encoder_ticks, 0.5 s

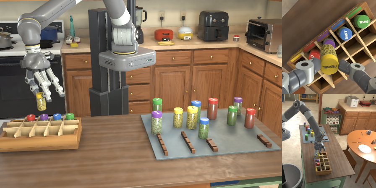R joints 51 39 -39 91 11 72 -132, 187 -574 203, 4 2 -100, 98 21 5, 27, tips 0 -26 175, 30 106 172, 0 24 178, -30 95 175. Torso joints 885. Base. Camera 1414 -1100 660, -69 63 -35, 67 74 0
2629,2497,1600,3088,2170,2862,546,27,0,-26,175,30,106,172,0,24,178,-30,95,175,885,0,0,2048

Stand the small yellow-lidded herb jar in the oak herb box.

2775,2609,1638,2893,2155,2946,473,12,0,-11,170,30,106,172,0,1,169,-30,95,175,885,0,0,2048
